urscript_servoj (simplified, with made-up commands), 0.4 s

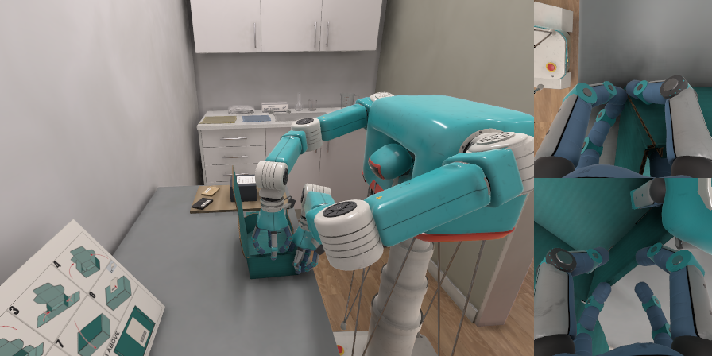R joints 86 -2 -74 52 82 -81 -24, 454 114 890, 1 6 -100, -8 100 6, 40, tips 0 -27 123, 25 0 123, 0 27 123, -27 0 123. L joints 71 30 -88 109 -121 89 154, 374 109 816, 19 19 -96, 51 82 26, 6, tips 0 14 120, 4 0 117, 0 -6 118, -12 0 119. Torso joints 456. Base. Camera 476 745 1374, -2 -92 -40, -100 2 -1
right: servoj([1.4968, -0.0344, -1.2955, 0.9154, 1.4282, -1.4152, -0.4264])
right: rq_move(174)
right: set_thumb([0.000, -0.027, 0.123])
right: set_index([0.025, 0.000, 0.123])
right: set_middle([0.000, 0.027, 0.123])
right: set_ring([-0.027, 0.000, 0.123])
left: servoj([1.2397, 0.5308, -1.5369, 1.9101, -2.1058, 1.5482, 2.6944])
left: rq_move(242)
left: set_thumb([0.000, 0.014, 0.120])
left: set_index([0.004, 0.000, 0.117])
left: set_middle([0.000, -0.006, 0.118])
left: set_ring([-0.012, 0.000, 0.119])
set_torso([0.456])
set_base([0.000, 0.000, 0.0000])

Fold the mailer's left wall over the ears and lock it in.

right: servoj([1.4802, -0.0438, -1.3111, 0.8958, 1.4109, -1.3954, -0.4362])
right: set_index([0.028, 0.000, 0.124])
left: servoj([1.2401, 0.5304, -1.5372, 1.8990, -2.1043, 1.5467, 2.6873])
left: rq_move(243)
left: set_thumb([0.000, 0.015, 0.120])
left: set_index([0.005, 0.000, 0.117])
left: set_middle([0.000, -0.007, 0.118])
left: set_ring([-0.014, 0.000, 0.119])
set_base([0.000, 0.000, -0.0002])
